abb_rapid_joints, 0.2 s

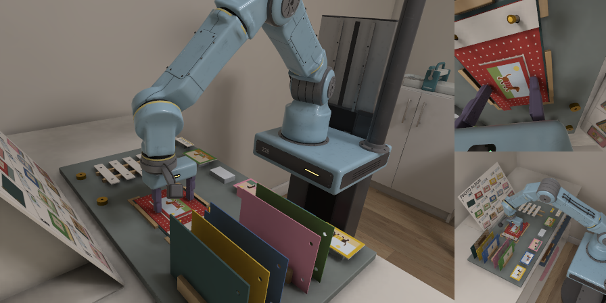R joints -17 51 -16 88 5 50 70, 636 73 36, 0 0 -100, 100 1 0, 68. Torso joints 505. Base. Camera 902 558 410, -61 -67 -41, -76 65 6
MoveAbsJ [-16.9,51.5,-15.7,88.1,5.1,50.1,69.9], vmax, fine, tool0;
g_MoveTo 68.3;
Set_torso [504.8];
Set_base [0.0,0.0,0.0];

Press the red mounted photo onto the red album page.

MoveAbsJ [-17.2,50.0,-15.8,90.7,5.5,48.7,70.0], vmax, fine, tool0;
